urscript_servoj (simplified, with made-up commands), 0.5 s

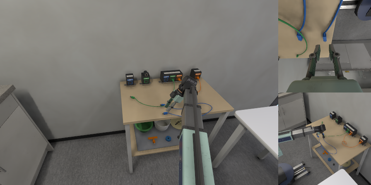R joints 23 96 115 102 28 -106 -108, 671 -148 63, 0 50 -87, -100 -1 0, 27. Torso joints 550. Base. Camera 40 156 709, 78 -13 -61, -16 -99 0
servoj([0.3978, 1.6673, 0.115, 0.102, 0.4967, -1.8513, -1.8796])
rq_move(183)
set_torso([0.550])
set_base([0.000, 0.000, 0.0000])

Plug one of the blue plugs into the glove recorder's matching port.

servoj([0.3938, 1.6099, 0.116, 0.104, 0.4807, -1.8299, -1.9490])
set_base([0.000, 0.000, 0.0001])
